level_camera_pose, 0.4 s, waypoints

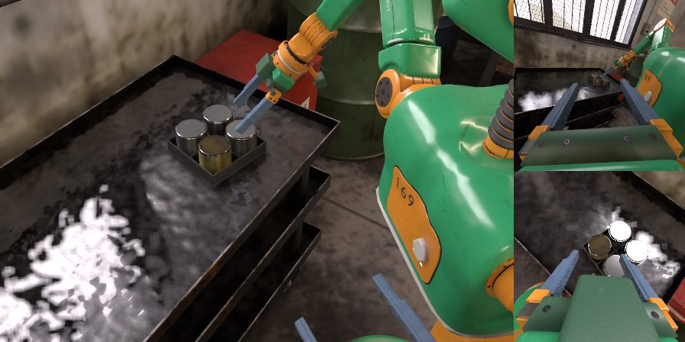R -26 603 775, -62 78 -5, -7 0 100, 80. L 94 441 245, -38 7 92, 87 -31 38, 80. Camera 1354, 1 70 71, 100 -1 0
R493651444438578495493500600080 L524610311462507592587469538080

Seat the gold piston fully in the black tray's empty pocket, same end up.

done
